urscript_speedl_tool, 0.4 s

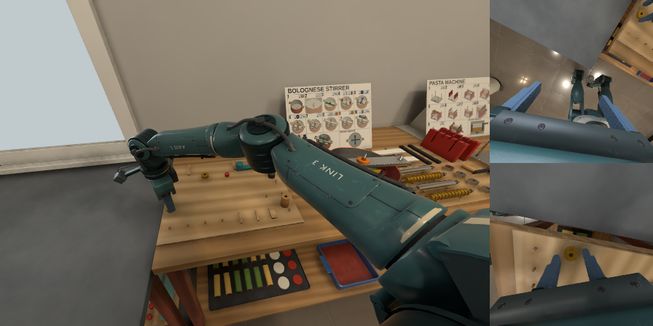R -234 439 394, 1 100 0, -57 1 82, 42. L -333 168 50, 0 100 0, 91 0 41, 110. Base. Head -24 36. Camera 478, 0 59 81, 100 0 0

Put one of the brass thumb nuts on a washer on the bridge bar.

speedl(in_tool([-0.002, -0.001, 0.034, 0.00, 0.00, 0.00]), a=5) # right
rq_move(158) # right
speedl(in_tool([0.000, 0.000, 0.000, 0.00, 0.00, 0.00]), a=5) # left
rq_move(0) # left
set_base([0.000, 0.000, 0.000])
set_head([0.00, 0.00])
